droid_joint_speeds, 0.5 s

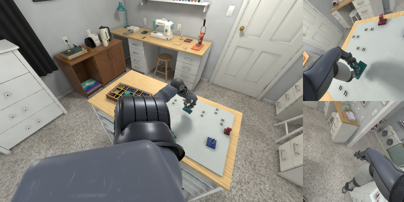R joints 103 39 -74 116 -107 98 -106, 497 -113 1292, 0 0 -100, 100 0 0, 96, tips 15 -12 123, 21 106 124, 4 106 125, -13 107 122, -28 104 102. L joints -13 32 38 103 46 -73 -18, 400 541 948, 0 0 -100, -99 -11 0, 9, tips 15 -35 124, 23 -60 125, 6 -58 125, -10 -42 57, -22 -41 51. Torso joints 829. Base. Head 79 46. Camera 66 79 1541, 13 68 -72, 98 -19 0

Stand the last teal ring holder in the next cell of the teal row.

[0.00, 0.00, 0.00, 0.00, 0.00, 0.00, 0.00, 0.00, 0.000, 0.000, 0.000, 0.000, 0.000, 0.000, 0.000, 0.000, 0.000, 0.000, 0.000, 0.000, 0.000, 0.000, 0.000, -0.33, -0.18, 0.63, 0.24, -0.19, -0.13, 0.41, 1.00, 0.000, -0.002, 0.000, 0.000, 0.002, -0.002, 0.000, 0.000, 0.000, -0.002, -0.003, -0.002, 0.000, 0.000, 0.000, 0.000, 0.000, 0.000, 0.000, 0.00, 0.00]
